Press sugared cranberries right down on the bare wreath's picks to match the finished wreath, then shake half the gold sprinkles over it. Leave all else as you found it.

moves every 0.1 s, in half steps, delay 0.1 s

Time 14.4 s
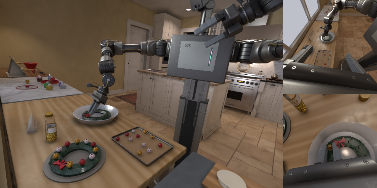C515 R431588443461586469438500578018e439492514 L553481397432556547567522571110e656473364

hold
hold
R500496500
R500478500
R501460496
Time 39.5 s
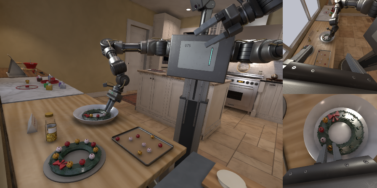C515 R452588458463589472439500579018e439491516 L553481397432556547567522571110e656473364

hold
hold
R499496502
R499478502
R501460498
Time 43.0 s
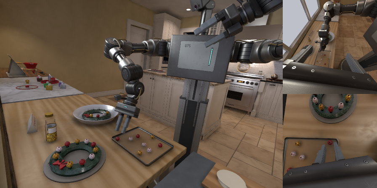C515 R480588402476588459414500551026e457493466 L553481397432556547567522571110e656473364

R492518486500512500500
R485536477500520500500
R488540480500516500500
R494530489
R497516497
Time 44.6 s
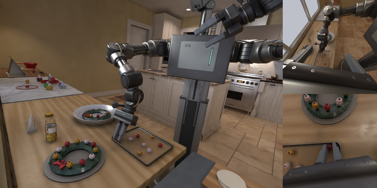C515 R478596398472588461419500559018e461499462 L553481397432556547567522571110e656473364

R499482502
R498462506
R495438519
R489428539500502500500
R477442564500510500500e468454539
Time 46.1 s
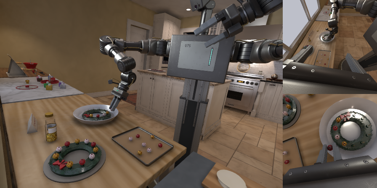C515 R459580451461588471441500581018e442488497 L553481397432556547567522571110e656473364

R470510594500508500500
R476508572
R484504547500502500500
R493504523
hold
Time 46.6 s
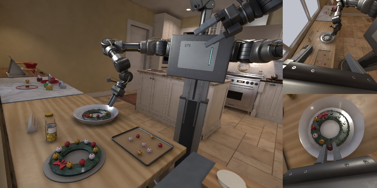C515 R453582470460588473446501584018e439489521 L553481398432556547567522571110e656473364

hold
hold
hold
R484508492
R472516483
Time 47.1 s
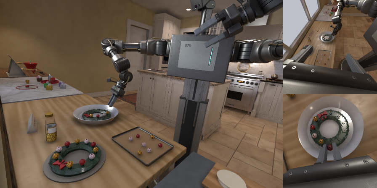C515 R453582470460588473446500584018e439489523 L553481397432556547567522571110e656473364

R477520487
R491520495
R500524500
R502526501500500500508
R502516501
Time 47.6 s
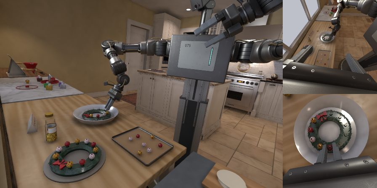C515 R449588468460588474446500584018e439492525 L553481397432556547567522571110e656473364

R500506500
hold
R500496500
R500478500
R499460502
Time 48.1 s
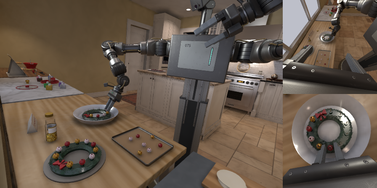C515 R449589468460588474446500584026e439493524 L553481397432556547567522571110e656473364

R489468513
R481488523
R484506519
R493514508
R497518501
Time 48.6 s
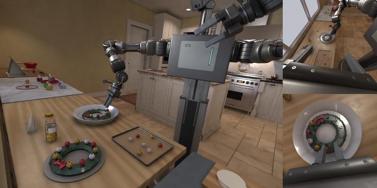C515 R447585471460588474446500584026e439490531 L553481397432556547567522571110e656473364

R501516498
R503510499
hold
hold
hold
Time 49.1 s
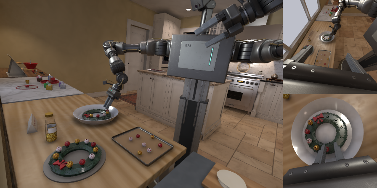C515 R447587470459587473446501584026e439492532 L553481397431555547567522571110e656473364

R500488500e500488489
R505470493e495478479
R520460469502492501500
R539468444502484501500
R557482419500476500500
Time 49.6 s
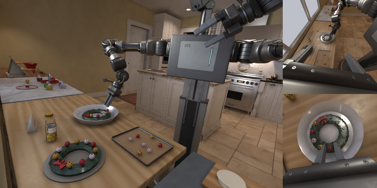C515 R449581467461588472443500582026e439489528 L553481397432556547567522571110e656473364

R564498407500472500500
R568506402500470500500e512502385
R568506402500470500500
R570504403500470500500
R572504403500468500500
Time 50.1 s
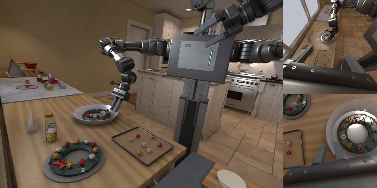C515 R466581443468588463424500565026e441489501 L553481397432556547567522571110e656473364

R571506405500468500500
R569506405500468500500
R565510409501468498500e530512434
R560512416501470498500e529510441
R557518419498478499500e535514438
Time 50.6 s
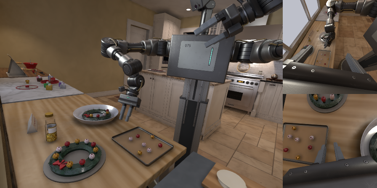C515 R483583419480588457409500542026e449492479 L553481397432556547567522571110e656473364

R556524421498486499500
R545522438498492499500
R531518458500494500500
R514508480
hold
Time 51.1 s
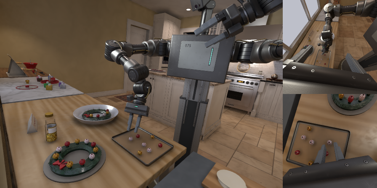C515 R495588403485588455405500532026e458496465 L553481397432556547567522571110e656473364

R499500502
hold
hold
R495520490
R491538479
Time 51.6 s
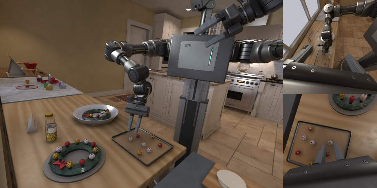C515 R494588403485588455405500532026e458497465 L553481397432556547567522571110e656473364

R493542480500498500500
R494530487
R497516497
R500504500
hold
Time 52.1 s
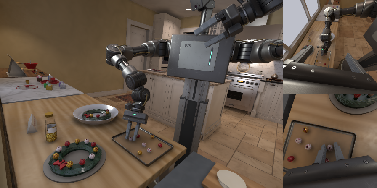C515 R493596399485588455405500531026e460502464 L553481397432556547567522571110e656473364

R500500500500500500497
R500500500
hold
R500498500500500500497
hold
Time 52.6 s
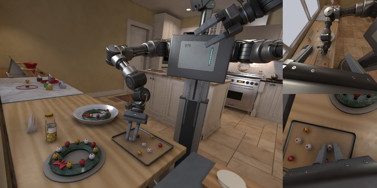C515 R493596399485588455405500531021e460502464 L553481397432556547567522571110e656473364

R500500500500500500497
hold
R500500500500500500497
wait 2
R499498502
R499480502
R498460506
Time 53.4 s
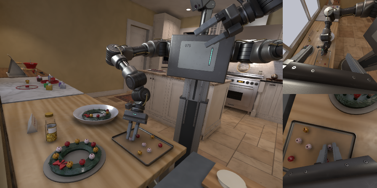C515 R493596400485588455405500531018e460502464 L553481397432556547567522571110e656473364

R488436519
R479426539500504500500e470442527
R464442559500516500500e467450535
R454470574500528500500
R445492588500534500500
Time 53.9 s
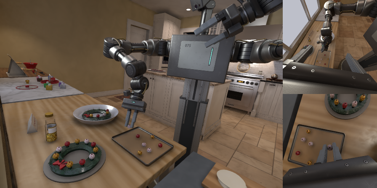C515 R489582407483588455406500535018e454492470 L553481397432556547567522571110e656473364

R438498598500534500500
R437500602502534501500
R437500602502534501500e470490561
R439500603500532500500e473486569
R436498604500532500500e471488581
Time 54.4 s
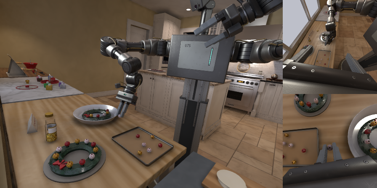C515 R474581431471588462421500561018e446490485 L553481397432556547567522571110e656473364

R439500603502534501500
R439500601502534501500
R445500592500532500500
R450502586500530500500
R450506586502524501500
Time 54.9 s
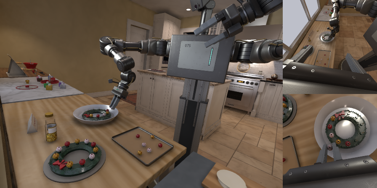C515 R458580457461588472442501581018e440488506 L553481397432556547567522571110e656473364

R450508584502516501500
R458508570500510500500
R470506549500506500500
R486502525
hold
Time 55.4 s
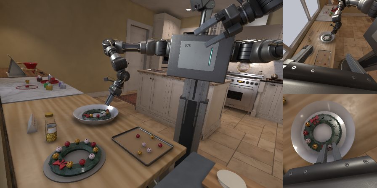C515 R447582475458588478454500589018e439489530 L553481398432556547567522571110e656473364

R501500498
hold
hold
R485510494
R473518487
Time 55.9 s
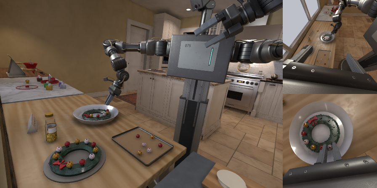C515 R447582476458588478454500589018e439489532 L553481397432556547567522571110e656473364

R476520489
R491520495
R500524500
R502526501500500500508e498508493
R502518501e500506494
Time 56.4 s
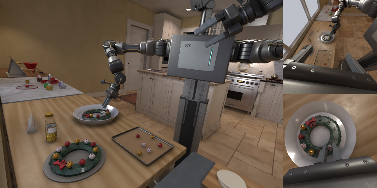C515 R443588474458588478454500589018e439492533 L553481397432556547567522571110e656473364

Re500500496
hold
R500496500
R500478500
R499460502
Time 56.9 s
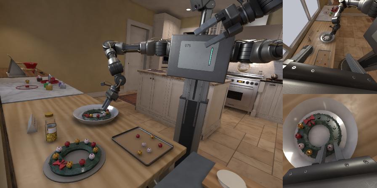C515 R443590474458588478454500589026e439492532 L553481397432556547567522571110e656473364

R489466511
R482488523
R484506519
R494516510
R499520502
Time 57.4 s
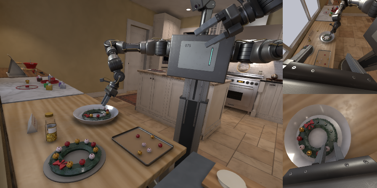C515 R440585478458588478454500589026e440489538 L553481397432556547567522571110e656473364

R500518500
hold
R500512500500500500500
hold
hold
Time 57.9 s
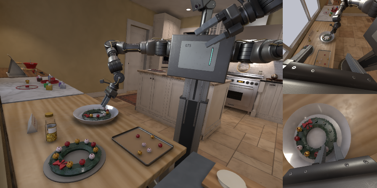C515 R440587478457587478454500589025e440491539 L553481397431555547567523571110e656473364

hold
R503492499
R507474492
R525462475501492498500
R548466459500482500500
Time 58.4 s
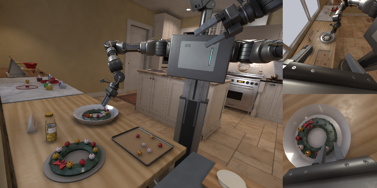C515 R441585477458588478454500589026e440490538 L553481397432556547567522571110e656473364

R572480442500474500500e492492415
R586494428502470501500e492498383
R588502423502468501500e500506371
R592506422500466500500e509508373
R591506426500466500500
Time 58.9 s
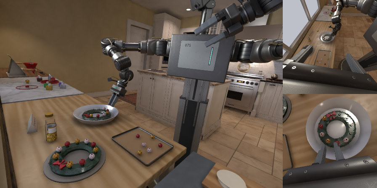C515 R458580462463588469435500576026e439489516 L553481397431556547567523571110e656472364

R591502426500466500500
R593504425501466498500
R592504424501466498500
R591504426500466500500e543508399
R591504426500466500500e546510408
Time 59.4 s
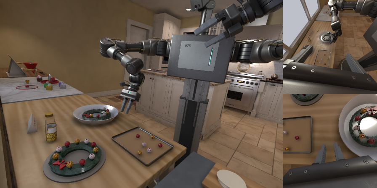C515 R482581443475588460416500554026e446492486 L553481397432556547567522571110e656473364

R589504430500466500500e541510422
R586504433500466500500
R580506437498468499500
R572510442499472497500
R571518444501478498500
